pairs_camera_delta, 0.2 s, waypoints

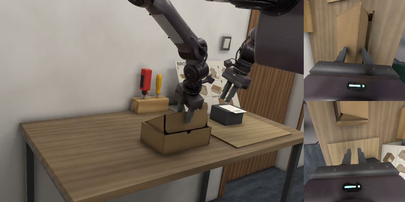R 309 -12 1270, -38 85 36, -51 -52 69, 20. L 122 53 1149, -13 74 66, 48 63 -61, 46. Base. Camera 487, 10 -96 -27

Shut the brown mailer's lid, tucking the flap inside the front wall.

R: position x=+0 y=+0 z=+0 | L: position x=+3 y=+15 z=-2 rotation rx=+4.7 ry=-0.3 rz=+2.8 grip=+29 | base forward=+0 left=+0 turn_left=+0.0
